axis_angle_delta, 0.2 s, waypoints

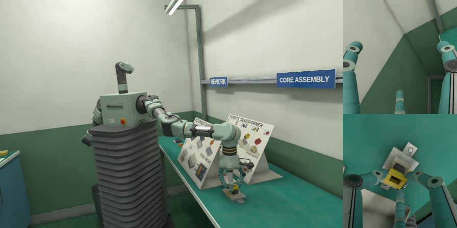R -183 -776 43, 0 0 -100, -75 66 0, 35, tips 0 -34 146, 18 11 146, -19 12 147. L 448 315 272, 94 -33 -7, -33 -94 -5, 142, tips 0 82 147, 71 -41 147, -71 -41 147. Base. Camera -1048 -1073 520, 82 54 -16, 54 -84 -9

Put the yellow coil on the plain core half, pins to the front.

right position: 0.1 0.0 -1.1; rotation: 0.95 -0.29 0.05 0.5; gripper: 2.1; thumb: 0.1 0.6 -0.2; index: -1.2 -0.5 -0.6; middle: 1.2 -0.2 -0.5
left position: 0.0 0.0 0.0; rotation: -0.98 -0.17 -0.02 0.1
base: 0.0 0.0 0.0
